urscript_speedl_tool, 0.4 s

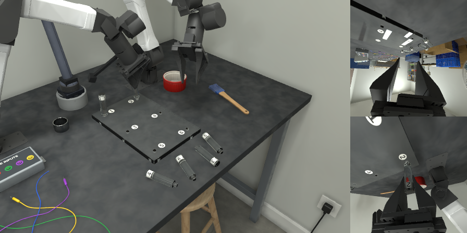R -132 521 881, 40 87 30, -55 -4 84, 19. L 57 466 821, -16 67 -73, 94 -11 -31, 44. Camera 597, 1 60 80, 100 -2 0

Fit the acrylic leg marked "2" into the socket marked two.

speedl(in_tool([-0.011, 0.005, 0.027, 0.09, 0.37, -0.02]), a=5) # right
rq_move(225) # right
speedl(in_tool([0.000, 0.000, 0.000, 0.00, 0.00, 0.00]), a=5) # left
rq_move(108) # left
